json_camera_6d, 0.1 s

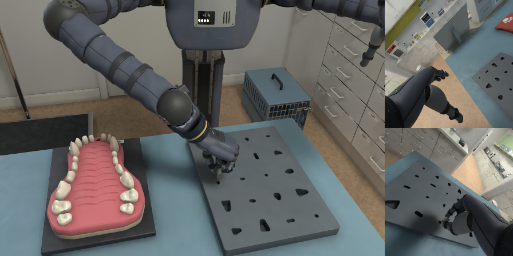R 64 98 848, -2 78 63, 100 -3 6, 0, tips 15 36 125, 17 58 126, 7 43 67, -10 40 59, -21 40 53. L 375 -106 713, -2 78 63, -8 -63 77, 96, tips 15 12 123, 21 -106 124, 4 -106 125, -13 -107 122, -28 -104 102. Base. Camera 682, 2 -78 -63
{"right": {"position": [0.064, 0.098, 0.848], "rotation": [-0.062, -0.629, 0.775, 0.998, -0.025, 0.059], "gripper": 0.000, "thumb": [0.015, 0.036, 0.125], "index": [0.017, 0.058, 0.126], "middle": [0.007, 0.043, 0.067], "ring": [-0.010, 0.040, 0.059], "little": [-0.021, 0.040, 0.053]}, "left": {"position": [0.375, -0.106, 0.713], "rotation": [-0.996, 0.036, -0.078, -0.083, -0.628, 0.774], "gripper": 0.096, "thumb": [0.015, 0.012, 0.123], "index": [0.021, -0.106, 0.124], "middle": [0.004, -0.106, 0.125], "ring": [-0.013, -0.107, 0.122], "little": [-0.028, -0.104, 0.102]}, "base": [0.000, 0.000, 0.000]}

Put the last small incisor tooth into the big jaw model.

{"right": {"position": [0.044, 0.068, 0.834], "rotation": [-0.172, -0.622, 0.764, 0.985, -0.095, 0.145], "gripper": 0.000, "thumb": [0.016, 0.045, 0.122], "index": [0.018, 0.050, 0.123], "middle": [0.007, 0.043, 0.066], "ring": [-0.010, 0.040, 0.059], "little": [-0.021, 0.041, 0.052]}, "left": {"position": [0.375, -0.106, 0.713], "rotation": [-0.996, 0.036, -0.078, -0.083, -0.627, 0.774], "gripper": 0.096, "thumb": [0.015, 0.012, 0.123], "index": [0.021, -0.106, 0.124], "middle": [0.004, -0.106, 0.125], "ring": [-0.013, -0.107, 0.122], "little": [-0.028, -0.104, 0.102]}, "base": [0.000, 0.000, 0.000]}
